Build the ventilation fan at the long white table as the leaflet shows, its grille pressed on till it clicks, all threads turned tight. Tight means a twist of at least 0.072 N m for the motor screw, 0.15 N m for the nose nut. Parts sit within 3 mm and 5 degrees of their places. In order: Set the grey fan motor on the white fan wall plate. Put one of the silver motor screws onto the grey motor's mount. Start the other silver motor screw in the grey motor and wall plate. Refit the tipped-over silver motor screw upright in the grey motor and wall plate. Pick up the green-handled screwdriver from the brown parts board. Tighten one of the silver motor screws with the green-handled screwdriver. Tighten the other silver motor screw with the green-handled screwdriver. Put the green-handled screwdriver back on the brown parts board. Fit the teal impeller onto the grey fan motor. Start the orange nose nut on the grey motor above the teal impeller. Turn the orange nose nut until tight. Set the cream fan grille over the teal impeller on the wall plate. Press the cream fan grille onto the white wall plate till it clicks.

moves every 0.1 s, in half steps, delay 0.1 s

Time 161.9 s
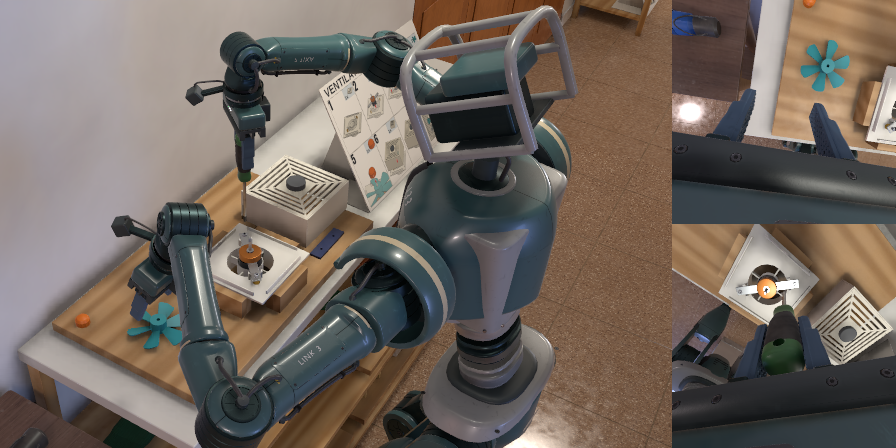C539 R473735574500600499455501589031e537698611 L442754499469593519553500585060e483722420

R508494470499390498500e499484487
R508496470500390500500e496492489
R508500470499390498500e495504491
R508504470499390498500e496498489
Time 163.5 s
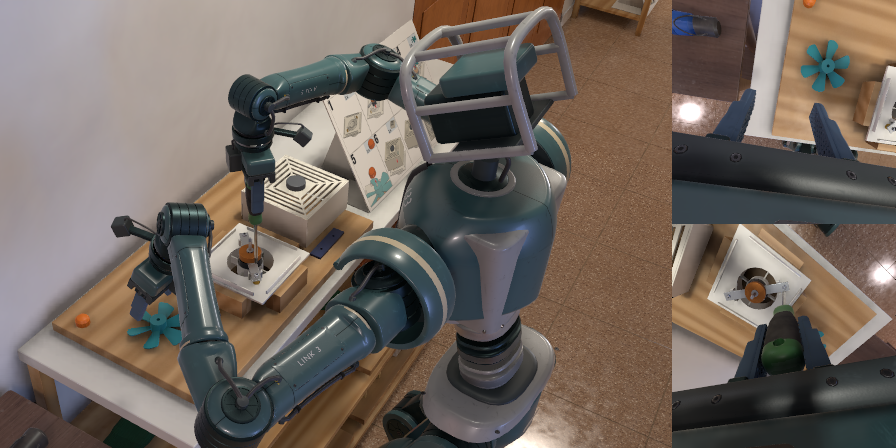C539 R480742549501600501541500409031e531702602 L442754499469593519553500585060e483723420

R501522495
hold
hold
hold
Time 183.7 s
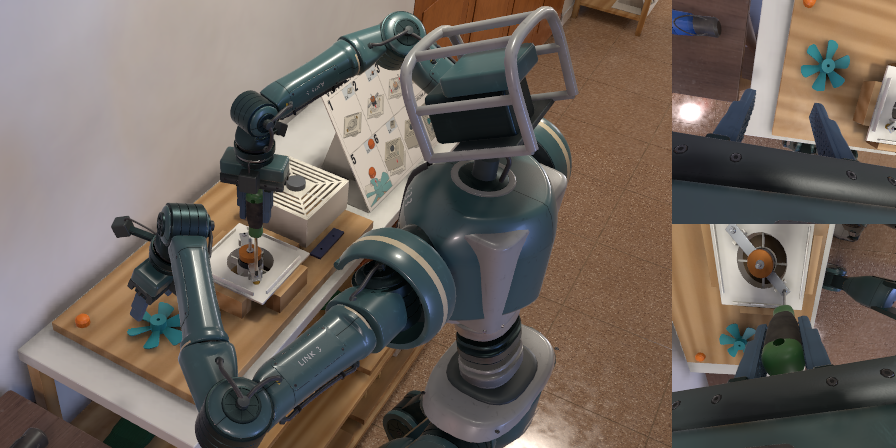C539 R480748551500600500598500478031e539681595 L442754499469593519553500585060e483723420

R499498503503492501500
R499490503503476501500
R499490503501438502500
R500494500500404500500
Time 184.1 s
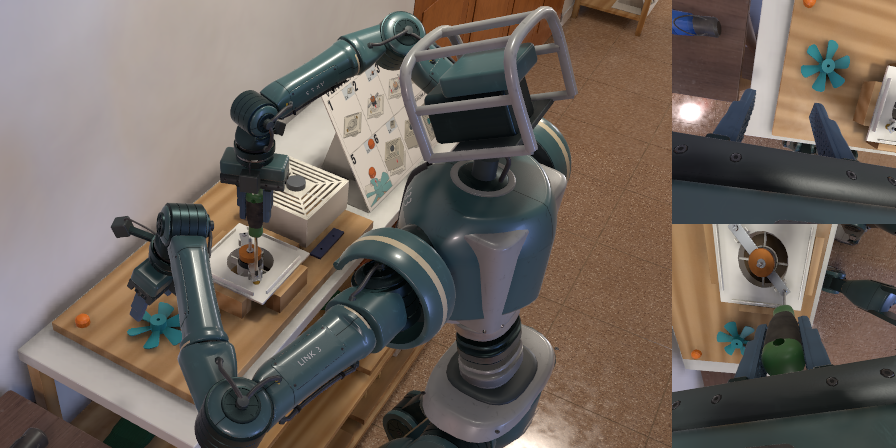C539 R480748551500600501599500486031e539681595 L442754499469593519553500585060e483723420

R502500499500386500500
R502500499500380500500
R503500501499378498500
R503500501499380498500
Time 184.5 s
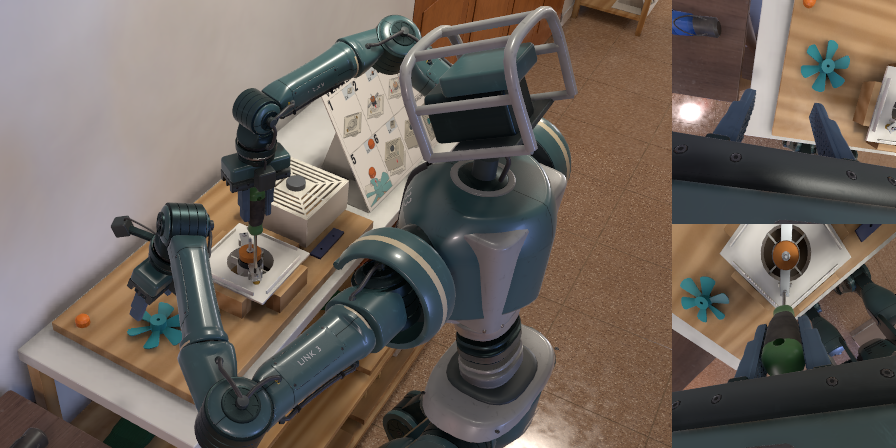C539 R480747551499600501574500567031e537687600 L442754499469593519553500585060e483723420

R501500502499380498500
R500500500500380500500
R500500500500380500500
R501500502499380498500
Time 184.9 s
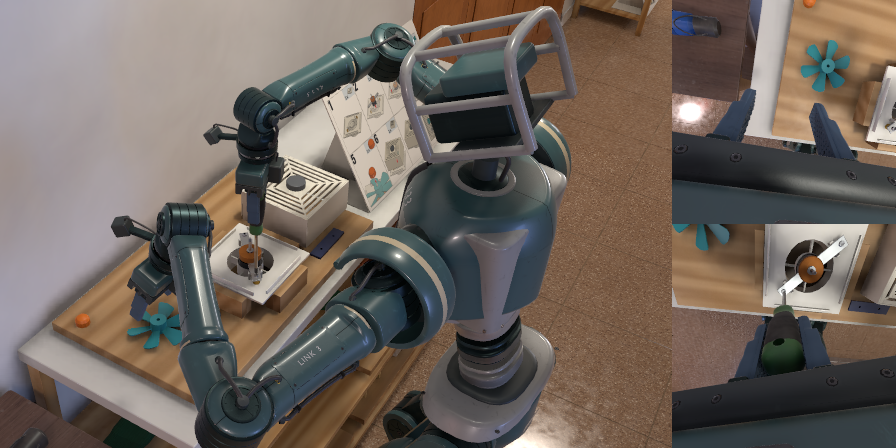C539 R481747551499600500508500600031e536691603 L442754499469593519553500585060e483723420

R501500502499378498500
R499500503499380498500e494518506
R498500501499380498500
R498500501500380500500
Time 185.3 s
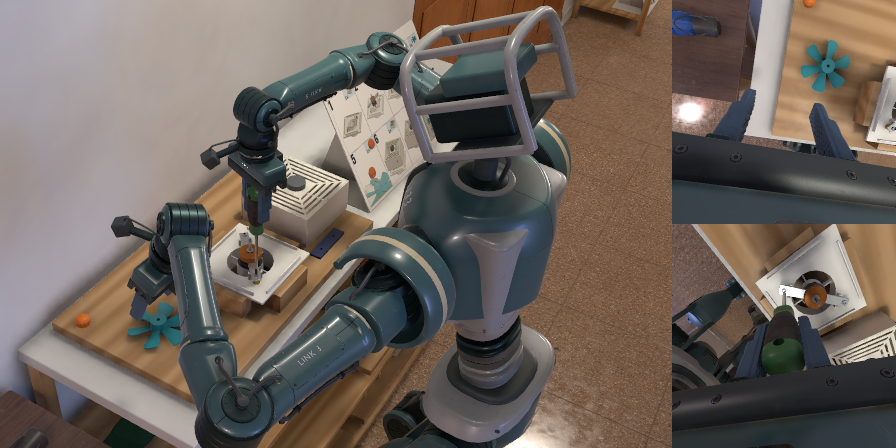C539 R481747551500600499429501570031e534696605 L442754499469593519553500585060e483722420

R500502500500380500500
R500500500499378498500
R499500498499378498500
R497500499499378498500
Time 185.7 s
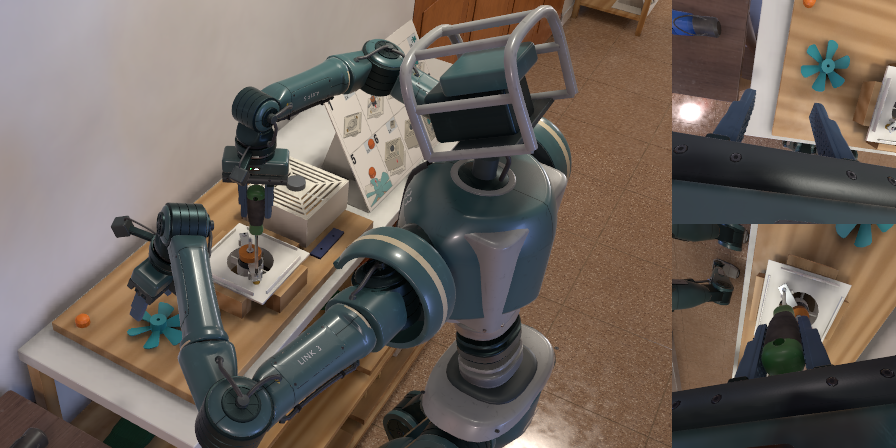C539 R480747552501600499400500491031e533701605 L442754499469593519553500585060e483722420

R499500498499378498500
R500500500500380500500
R499502498500380500500
R497502499499386498500
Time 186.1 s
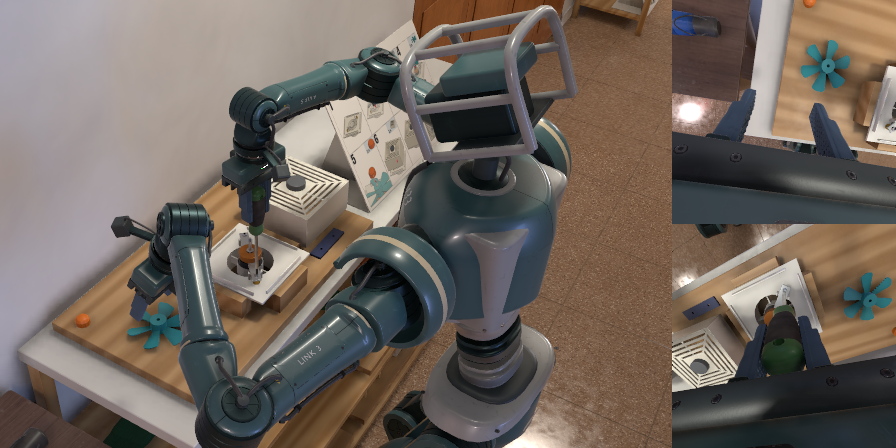C539 R480747552501600500452500412031e531705605 L442754499469593519553500585060e483722419

R499508498499426498500
R500512500500480500500
R501510502501544502500
R502508503503594501500
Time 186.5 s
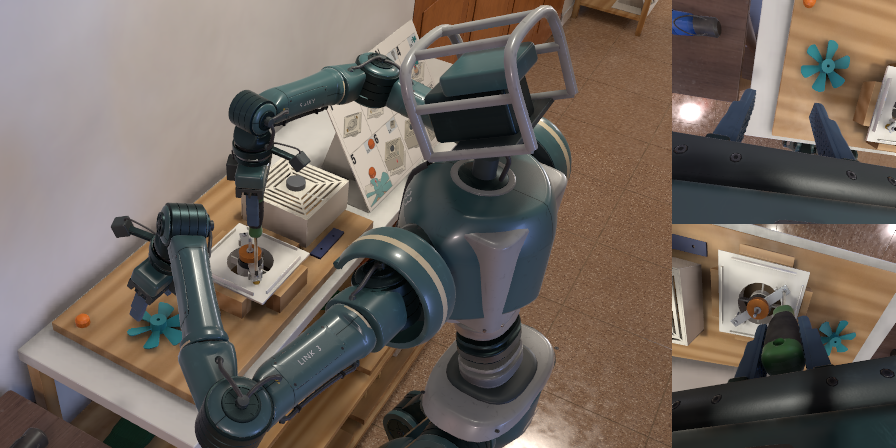C539 R480748551501600500491500400031e531706604 L442754499469593519553500585060e483722419

R500508504502620499500
R501508502502626499500e505486501
R501508502502626499500e508480502
R503508501503624501500
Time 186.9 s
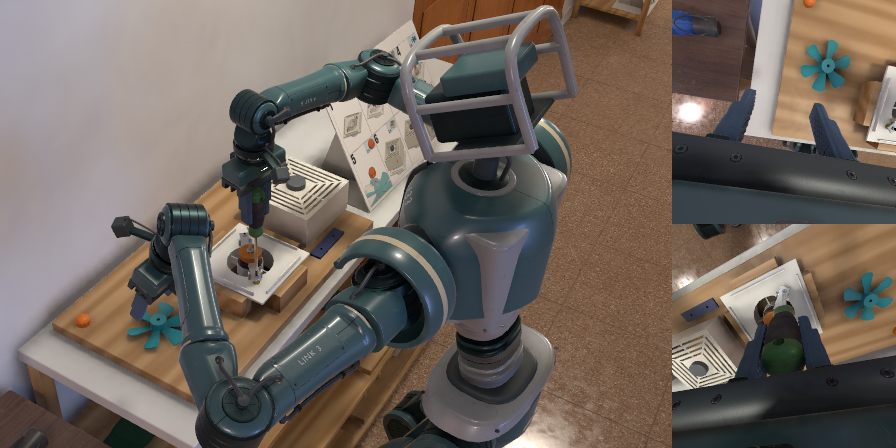C539 R480748551501600499425500433031e532704605 L442754499469593519553500585060e483722419

R503508501501624502500
R503508501501626502500
R500508500500624500500
R500508500500624500500
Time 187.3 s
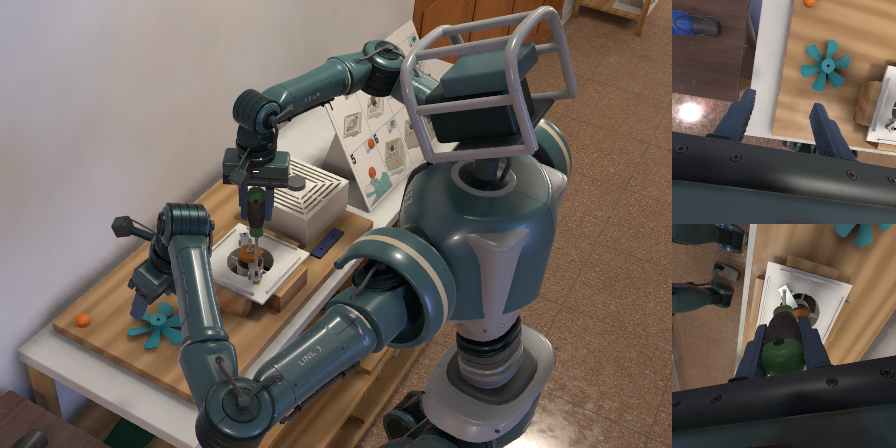C539 R481748551500600499403500526031e534699605 L442754499469593519553500585060e483722420

R500508500500626500500
R500508500501626502500
R499508498501626502500
R499508498503626501500e507472489
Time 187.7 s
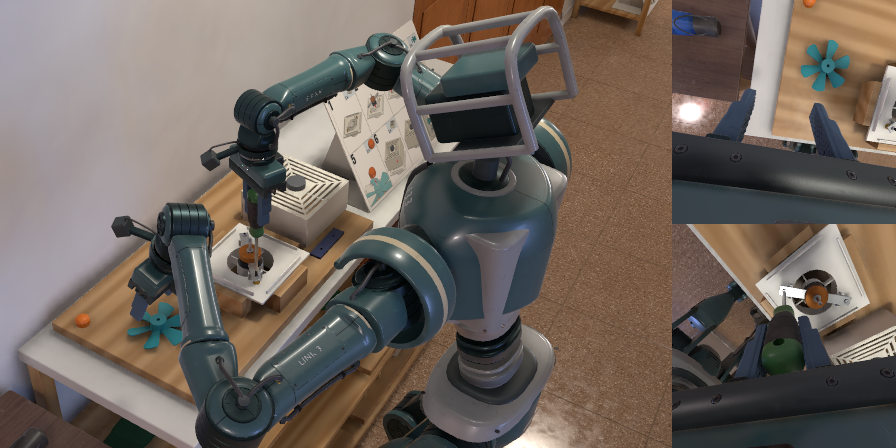C539 R481748551499600499449501586031e535696605 L442754499469593519553500585060e483722420

R497508499501626502500e506470487
R497508499501626502500e506474487
R497508499501624502500e505476485
R496508500501624502500e506474483
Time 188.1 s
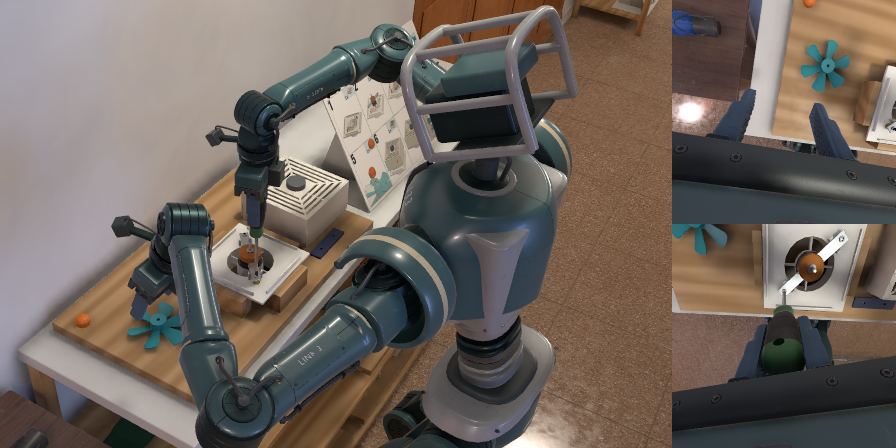C539 R481748551499600500534501594031e536691603 L442754499469593519553500585060e483722420

R497508502503626501500
R497508502503626501500
R497508502503626501500
R498508504504616502500
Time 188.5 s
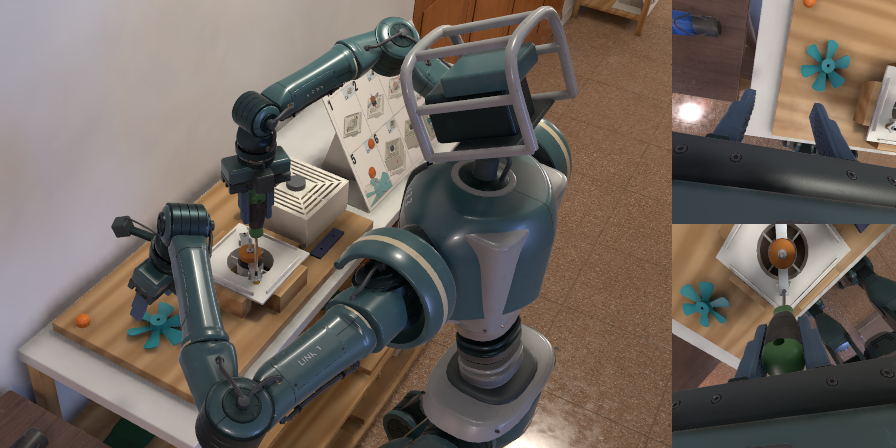C539 R480748551500600500594500533031e537686599 L442754499469593519553500585060e483722420

R499508503504578502500
hold
hold
R498508504
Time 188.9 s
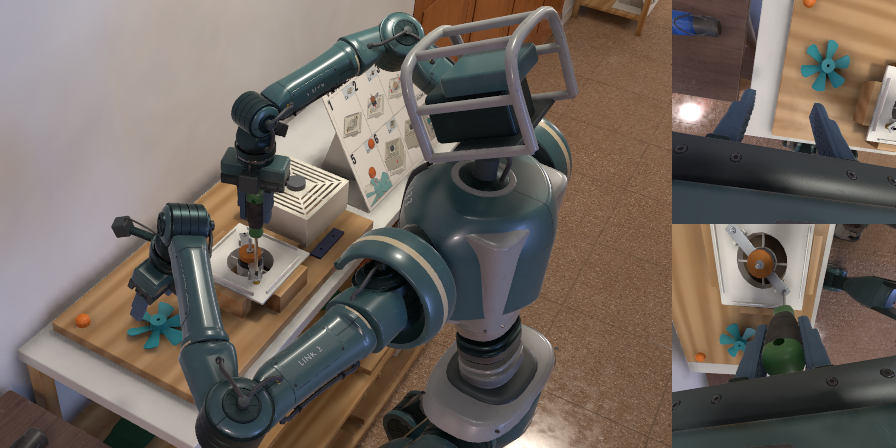C539 R480748550500600501598500478031e538682596 L442754499469593519553500585060e483722420

R498506504
R498498504503492501500
R499492503503476501500
R499490503501444502500
R501494502500412500500
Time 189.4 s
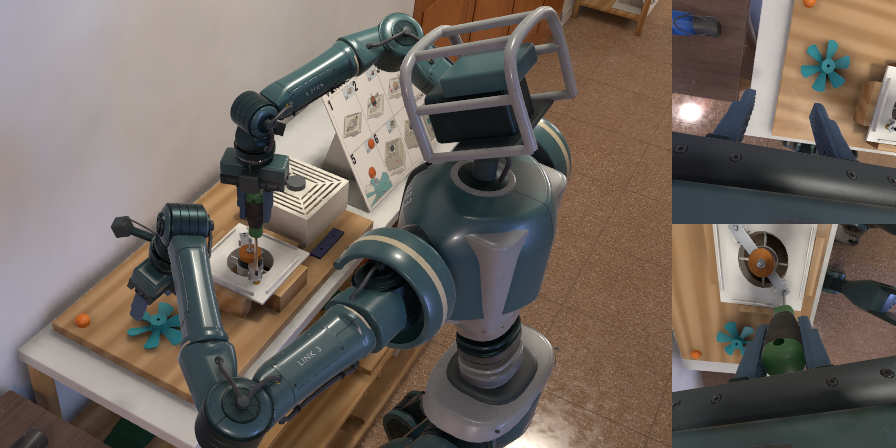C539 R480748551500600501599500486031e538683597 L442754499469593519553500585060e483723420

R502500499500392500500
R500502500500388500500
R502500499500390500500
R503500501499388498500
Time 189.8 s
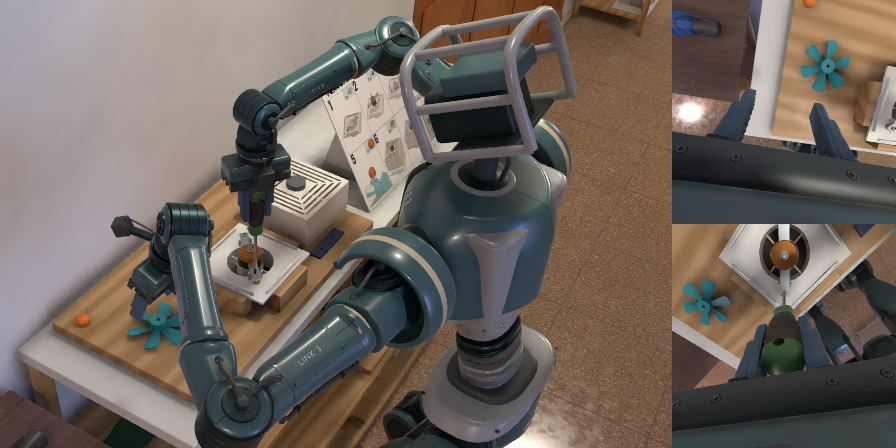C539 R480747551499600501584501554031e537687600 L442754499469593519553500585060e483722420

R501500502499388498500
R500500500499388498500
R500500500500388500500
R501500502500388500500
